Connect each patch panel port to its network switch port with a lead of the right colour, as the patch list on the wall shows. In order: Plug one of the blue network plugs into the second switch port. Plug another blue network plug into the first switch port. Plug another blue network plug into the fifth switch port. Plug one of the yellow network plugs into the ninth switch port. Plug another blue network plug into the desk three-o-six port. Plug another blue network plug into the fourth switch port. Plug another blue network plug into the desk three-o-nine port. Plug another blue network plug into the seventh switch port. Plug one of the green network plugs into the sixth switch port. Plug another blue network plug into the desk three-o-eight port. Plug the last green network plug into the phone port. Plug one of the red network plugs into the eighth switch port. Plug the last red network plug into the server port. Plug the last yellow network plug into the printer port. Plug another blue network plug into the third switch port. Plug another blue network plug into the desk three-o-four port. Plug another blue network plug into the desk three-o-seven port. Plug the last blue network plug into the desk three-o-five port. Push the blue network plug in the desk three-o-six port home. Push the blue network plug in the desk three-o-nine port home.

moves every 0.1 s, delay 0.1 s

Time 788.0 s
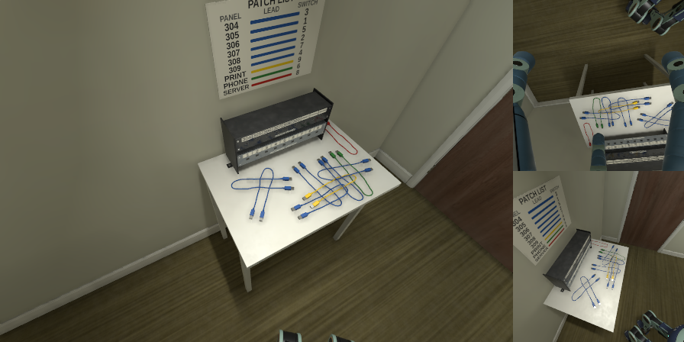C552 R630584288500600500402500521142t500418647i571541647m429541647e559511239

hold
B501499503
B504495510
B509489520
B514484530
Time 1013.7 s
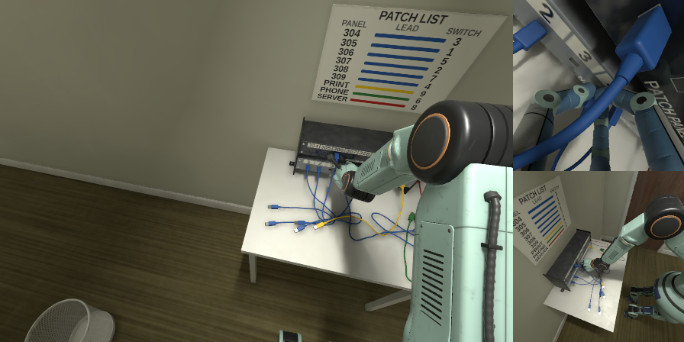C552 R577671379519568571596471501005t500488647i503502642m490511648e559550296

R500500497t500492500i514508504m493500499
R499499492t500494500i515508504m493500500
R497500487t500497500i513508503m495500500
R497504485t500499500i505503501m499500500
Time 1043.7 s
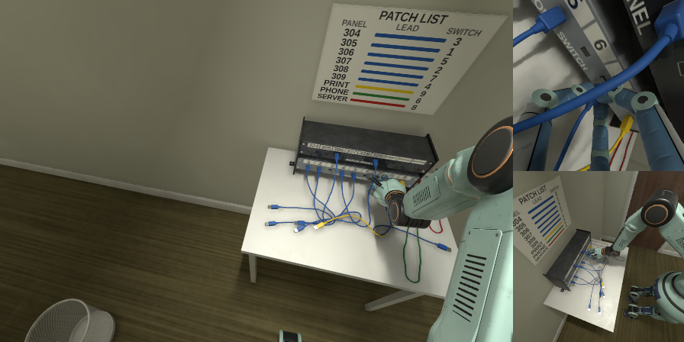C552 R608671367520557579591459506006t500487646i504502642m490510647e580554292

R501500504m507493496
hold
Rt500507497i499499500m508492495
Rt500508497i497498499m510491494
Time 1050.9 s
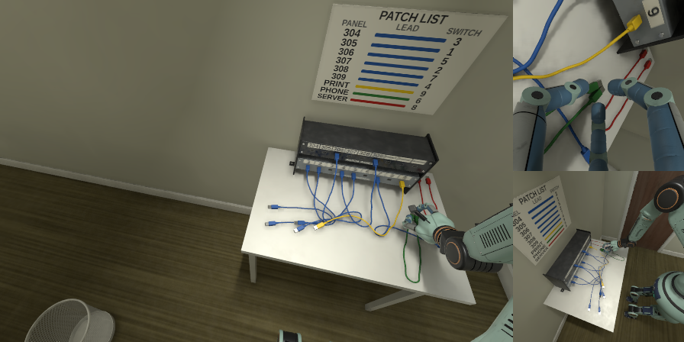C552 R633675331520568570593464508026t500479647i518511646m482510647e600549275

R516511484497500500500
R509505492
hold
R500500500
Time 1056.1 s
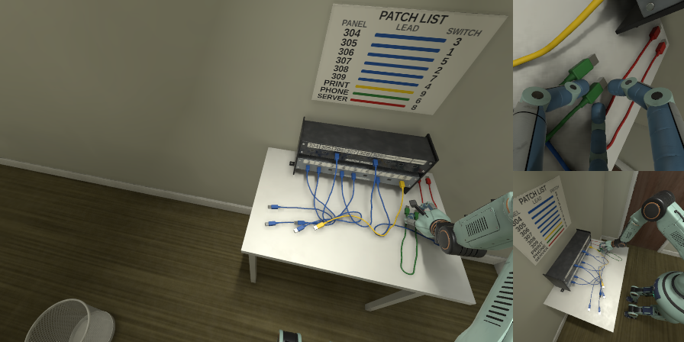C552 R643687343527571565594465500026t500479647i518511646m482510647e601561283

R501503500
R500503500
Rt500504500i496498500m504498500
Rt500501499i497499498m504497498
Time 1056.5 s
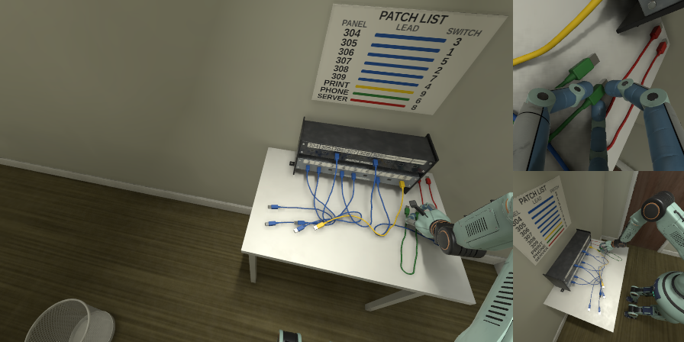C552 R643688343527571566594465500016t500485646i514508646m486509647e601562283

Rt500504498i494497497m507495496
Rt500506496i491495494m511492492
Rt500507497m510492494
Rt500506498i496498498m507493496
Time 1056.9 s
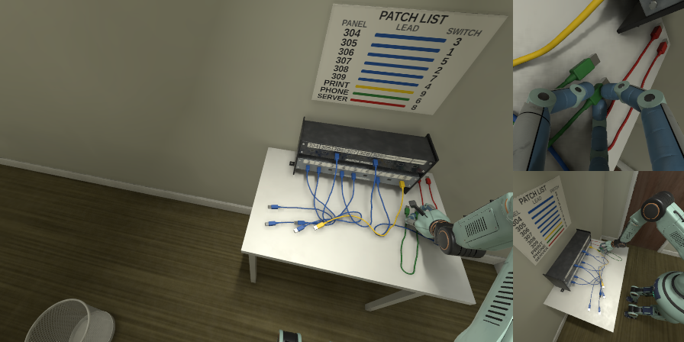C552 R643688343527571565594465500009t500486645i507504643m489509645e601562283

Rt500504499i501501502m504493498
R500499500t500505498i501500501m505492496
R499493498t500509496i496497498m510488493
R498485497t500506497i498498498m506491495
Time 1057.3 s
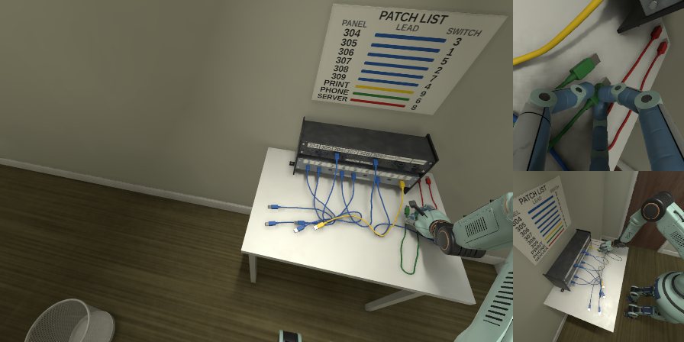C552 R643688342527571565594465500008t500486646i507504643m489509646e601561283

R494474495500499500500t500507497i497499499m507490495
R489465495500498500500t500509495i497499498m509489493
R482461496500497500500t500511495i495498498m511487492
R474463498500496500500t500512494i494496496m513486490
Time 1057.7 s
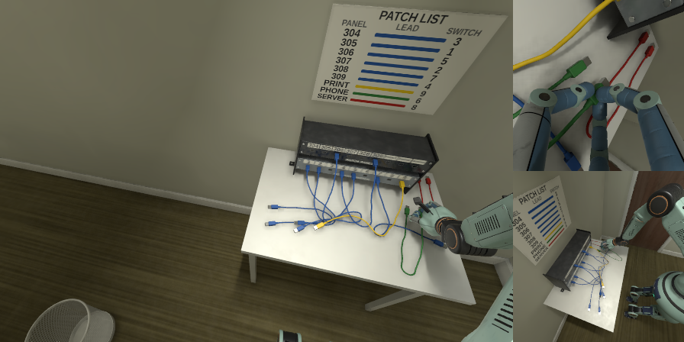C552 R639675340526571566593464501007t500486646i505503642m489508646e595548278

R466466501500495500500t500514493i492495495m515485489
R460470504500494501500t500515492i491495494m517484487
R454474506500493501500
R453479508500494500500i493496495m517483486
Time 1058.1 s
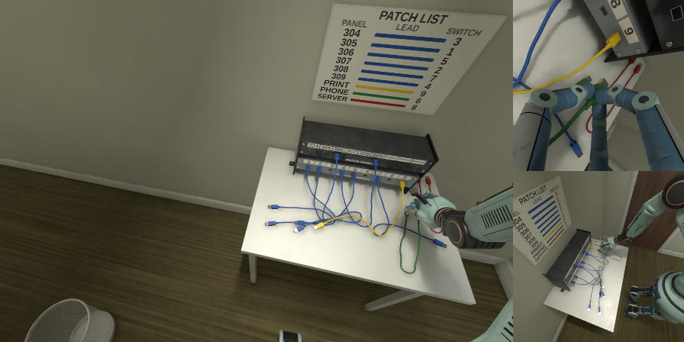C552 R624661341521570568593465509005t500487646i503502641m488508646e583536274

R451484510500495500500t500514493i495497497m515484488
R451490512500496500500t500513493i497498498m514485489
R452497515500497500500t500511494i500500499m511486491
R452502517
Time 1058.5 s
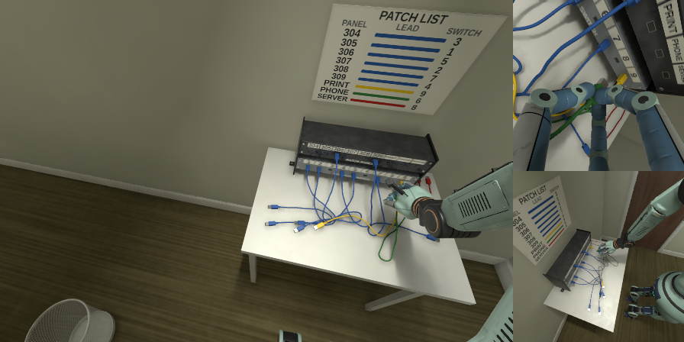C552 R603655346517570569592464515005t500486646i503502641m488508646e572531274

R455506519500499501500
R461510520i499500500
R476514521
R493517521
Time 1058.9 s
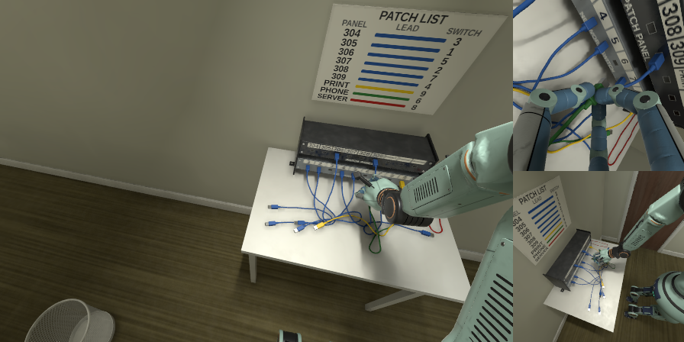C552 R585658354515571569592465516006t500486646i504502641m488508646e564534281

R509518519i500500501m511485491
R520518515502500500500
R526520512505500499500t500512494i494496496m517490490
R527522511507500499500i494497497m516490491
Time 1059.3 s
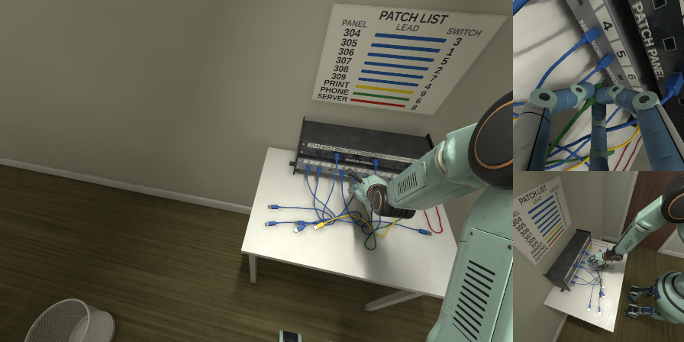C552 R589666362515569570592464515006t500486646i504502642m488508646e569543288

R520516513505500499500i493496496m517489490
R511506515t500514493i491495494m518487488
R504501511t500511495i495497497m514489491
hold
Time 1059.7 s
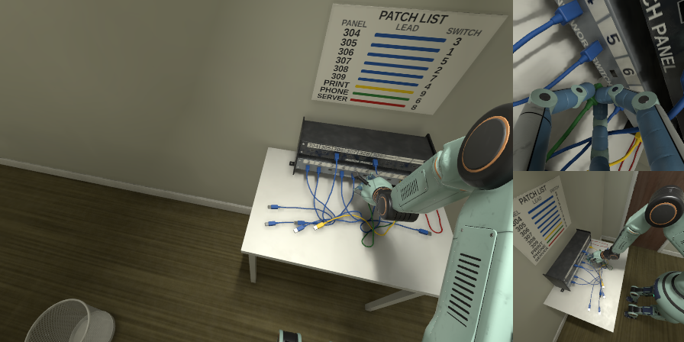C552 R597671367516565574592462513005t500487645i503502642m489509646e573550292

hold
R500500500500500500500
R500500501501500500500t500510496i497498498m512490493
R501499503504502501500t500509496
